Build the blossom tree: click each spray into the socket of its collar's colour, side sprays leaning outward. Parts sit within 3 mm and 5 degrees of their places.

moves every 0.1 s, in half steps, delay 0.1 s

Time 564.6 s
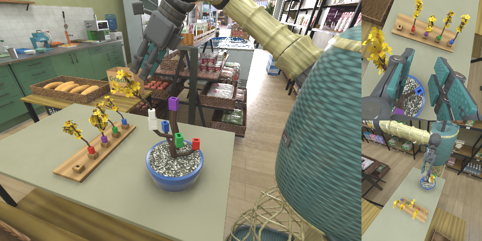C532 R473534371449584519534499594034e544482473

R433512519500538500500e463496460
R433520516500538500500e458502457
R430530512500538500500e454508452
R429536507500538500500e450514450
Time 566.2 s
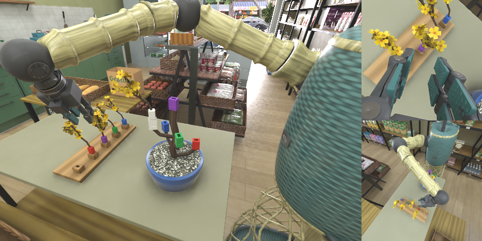C532 R418575371500586551600496507034e504502423

R469574477497534501500
R475572483497534501500e474548441
R478572487499534502500e479542441
R484562491499526502500
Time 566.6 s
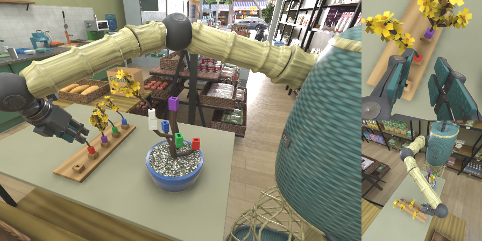C532 R412591366514586548598495480034e497515410

R494552499499514502500
R500534504
R502514504
R502502501500500500500
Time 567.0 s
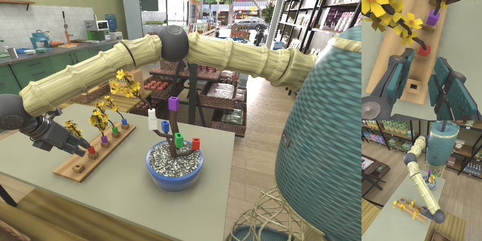C532 R409603366520587546594496467034e494523405

hold
R500500500
R502506504
R504520509
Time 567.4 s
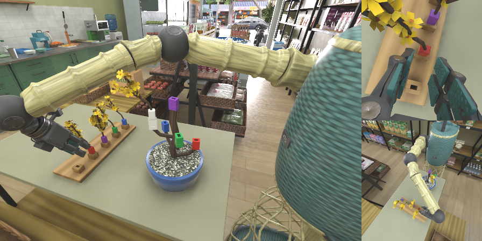C532 R409603366520587546594496467034e494523406

R507534516
R508540521
R507536520
R507530516
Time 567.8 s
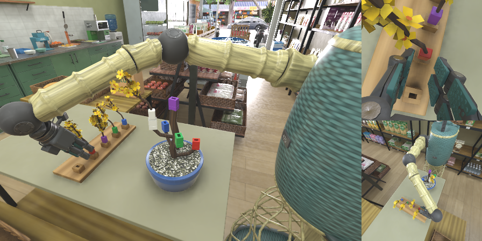C532 R411610369520587546594496467034e494525409

R506522510
R503514506
R502506504
hold
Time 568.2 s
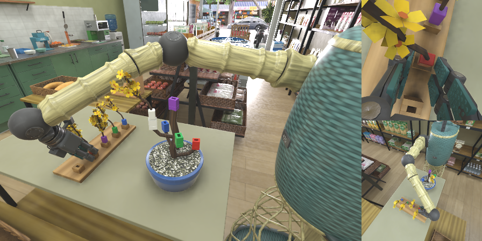C532 R412615372520587546594496467034e494527411

hold
R501500498502500501478
hold
R500498500500500500500
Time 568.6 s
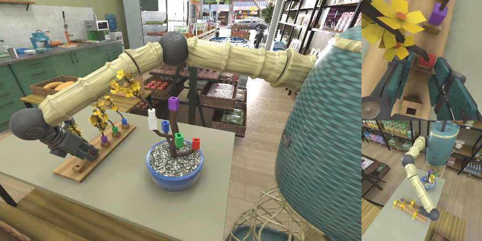C532 R412615372519587546594497467034e494527411

R500498500
hold
hold
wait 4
R501490498
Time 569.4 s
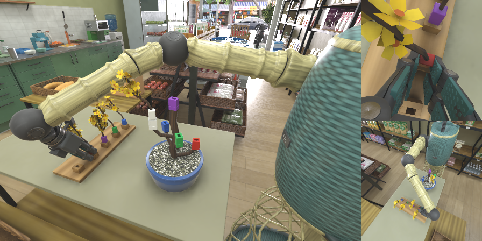C532 R412615372519587546594497467018e495527412

R501480498
R501470498
R502464501500498500500
R504452505500490500500
